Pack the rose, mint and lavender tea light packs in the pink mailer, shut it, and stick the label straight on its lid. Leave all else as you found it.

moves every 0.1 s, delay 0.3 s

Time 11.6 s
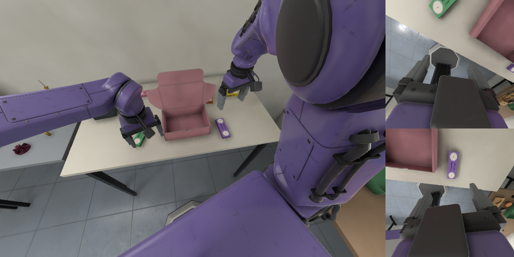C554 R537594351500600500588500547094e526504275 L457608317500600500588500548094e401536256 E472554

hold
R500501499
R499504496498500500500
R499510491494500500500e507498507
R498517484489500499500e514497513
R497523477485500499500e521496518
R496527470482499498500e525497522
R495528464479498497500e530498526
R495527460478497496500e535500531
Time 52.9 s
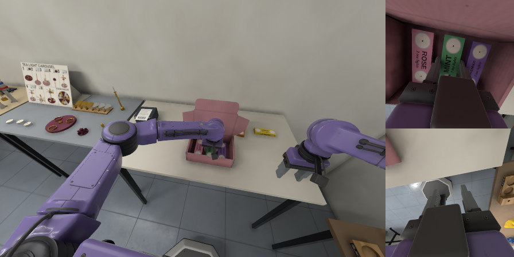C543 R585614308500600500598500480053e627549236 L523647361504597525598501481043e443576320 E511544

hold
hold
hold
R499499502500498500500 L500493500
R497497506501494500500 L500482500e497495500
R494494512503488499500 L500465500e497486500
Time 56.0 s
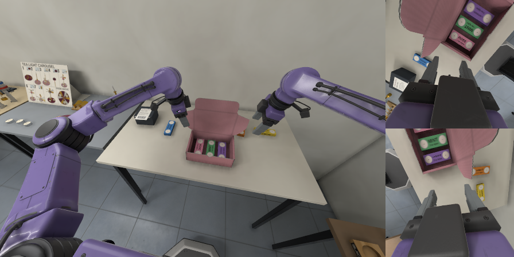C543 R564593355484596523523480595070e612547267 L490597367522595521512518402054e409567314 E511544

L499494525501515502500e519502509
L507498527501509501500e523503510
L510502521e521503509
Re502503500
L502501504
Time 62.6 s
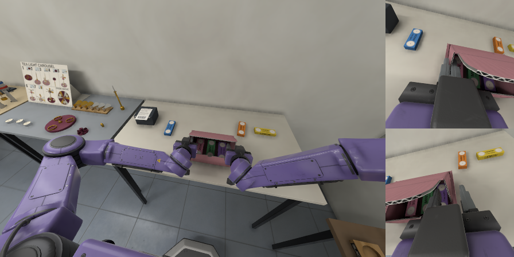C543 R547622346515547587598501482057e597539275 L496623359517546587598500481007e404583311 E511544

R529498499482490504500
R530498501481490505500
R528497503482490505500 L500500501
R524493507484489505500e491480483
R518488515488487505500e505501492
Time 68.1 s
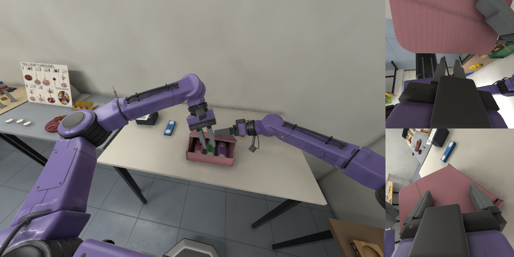C543 R532615365419550532558554561094e613570274 L517598330530582452594467503023e426565318 E511544

hold
hold
hold
R501507508 L501502504
R502513516 L502504507
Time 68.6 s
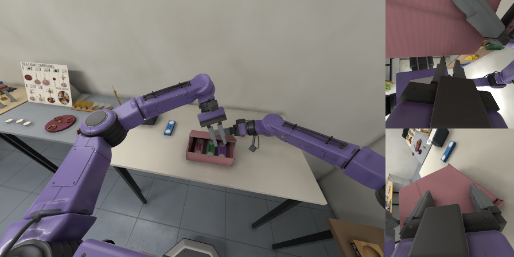C543 R532615365419550532558554561094e613570274 L525596330532574441594465507023e436565320 E511544

R503519523499499500500 L502505508
R504521524498499500500 L501504506
R503519518493500501500 L500502504500499500500
R502515510489500502500 L500501502
R500509503489500502500 L500502503
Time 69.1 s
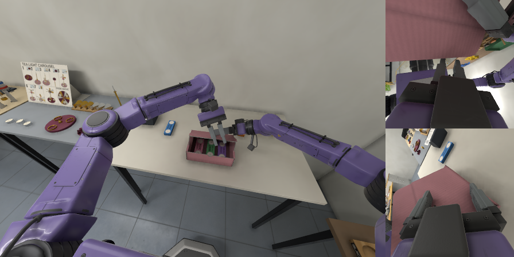C543 R533619370419550531557555561094e609573278 L526597332532574441594465507023e438566320 E511544

R500504499492500501500 L501505503501500501500
R499501498496500500500 L500513499504502502500
L499522495508503503500e496506501
R499501498 L498530494511504505500e493506500
L498534496514504506500e494505500
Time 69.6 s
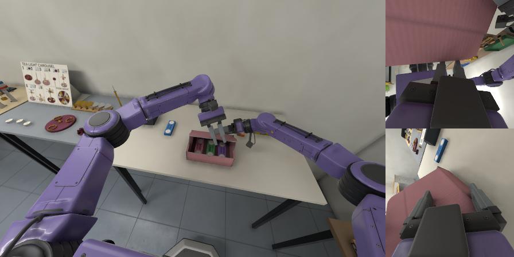C543 R534625375418551524556563554094e603577283 L526598333532574441593465507023e439566320 E511544

L498535500517504507500e496504500
Re501502498 L499534504519504507500
L499532506519504507500
L499530508520503507500
L500525511520502506500
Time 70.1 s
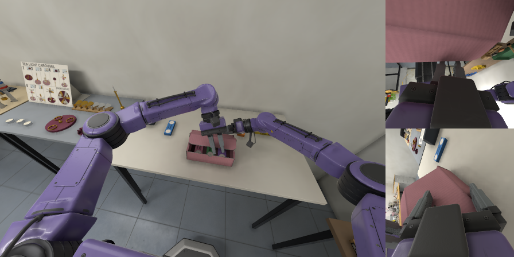C543 R534625375418552524556563554094e602576284 L525609330524585453596471496023e436568320 E511544

L501521514520501506500
L501518516520501506500
L501516516520501506500
L502513517520501505500e507497500
L502510517519500504500e507498500
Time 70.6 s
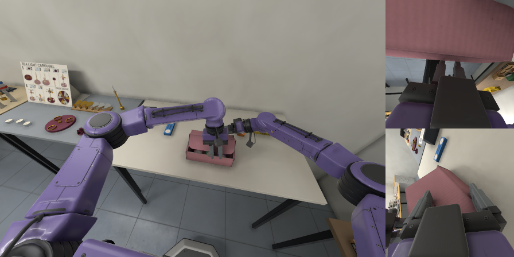C543 R534624374418552523556564553094e602577283 L525622334513597480598484485023e437567320 E511544

R499501499502500500500 L501508515517499504500e507499500
R499502498505500499500 L501507511514499503500e504496499
R499502497509500499500 L501504506510499501500e501495499
R499503497512500498500 L500502501507500500500e500498500
R499505496516500497500 L499499497
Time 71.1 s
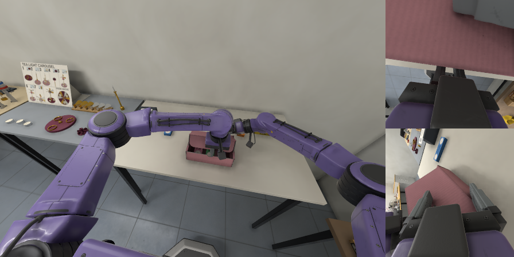C543 R534625374418552524556563554094e602577283 L525628341504599510598497482023e441566320 E511544

R499508495519500495500 L499498496
R499509494522499494500 L499498496
R499509494523499494500 L499497494
R499507496523499495500 L497496486
R499507497523499495500 L496492479
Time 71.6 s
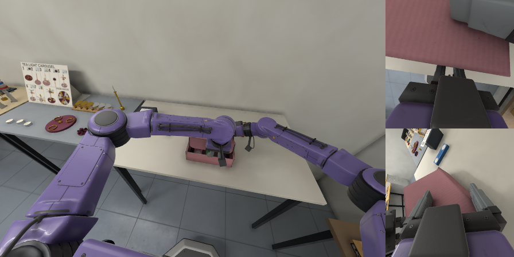C543 R533625374419548535558551564094e608578279 L525629341503598520598501482023e441565320 E511544

R500508497524500495500 L496487476
R500507498523500495500 L496485477e495487497
R501505498516500496500 L497488485e496493498
hold
hold
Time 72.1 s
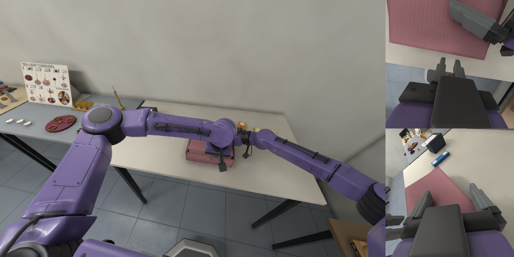C543 R533628372422539550560521577094e613585273 L524626334504598521598500482023e439561319 E511544

R500502501
hold
R501500500 L499499500500500500540
R505491500 L490495500500500500540
R510480499500500498500 L478490501501501500540
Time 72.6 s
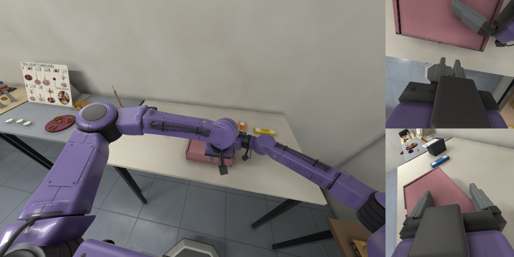C543 R533629371423534555560509579094e615590270 L523623331503598520598500482023e438559318 E511544

R516469497496501496500 L462487506502504502500e465493495
R519467494491501492500 L452487513504508505500e458498494
R519474494486502489500e502448499 L449491521506512508500e460502493
R517484495484502487500 L452496527508514510500e463503492
R516492496483502487500 L455500531509516511500e468506492
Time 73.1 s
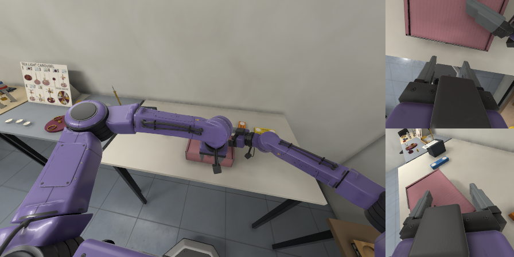C543 R536623370424536554561509579094e616584269 L516620331503598522598501480064e431557317 E511544

R516493496483502487500 L457500532509516511500e469507491
R515494495483502487500 L457500532509516511500e468511490
R514493494483503486500 L456500531509516510500e468512488
R514493494484502486500 L456500531509516510500e469514487
R514493494484502487500 L457499531509516510500
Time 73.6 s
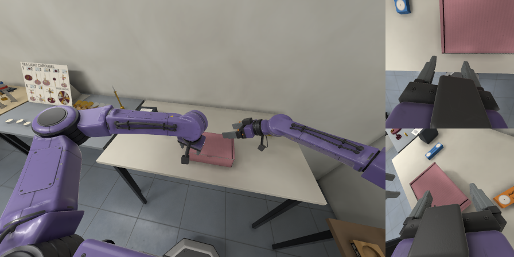C543 R544616368434561545565516574094e615563270 L495618343496594533590518460064e414559314 E511544

R512494494486502489500 L458499531509516511500
R510494496489502491500 L458499531509516511500
R506496497494501495500 L458500531509515510500
R502499499497500498500 L458499531509515510500e472516479
L458499531510516510500e473515477
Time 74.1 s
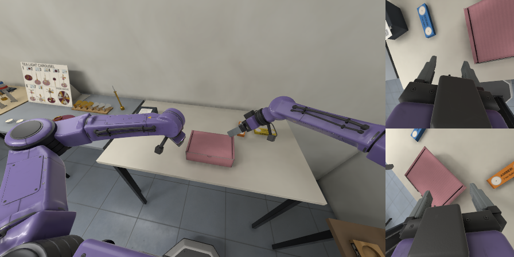C543 R551613365450582529572520567094e608551273 L475618358492588548573538443064e399565307 E511544

L458499531510516511500e474514476
L458499531510516510500
L458499530509516510500
L459498530509516510500
L459499530509516511500
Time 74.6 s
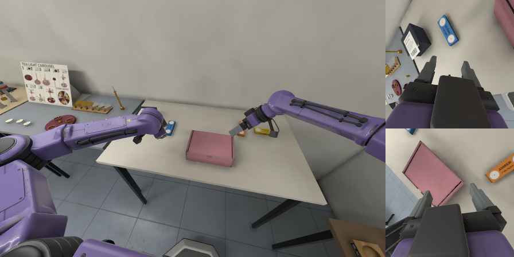C543 R552612365454586524573520565094e606549274 L456618372493578562550557434064e387570297 E511544

L459498531509516511500
L459499530509517510500
L460498530509517510500
L461499529509516510500
L466498525508513508500
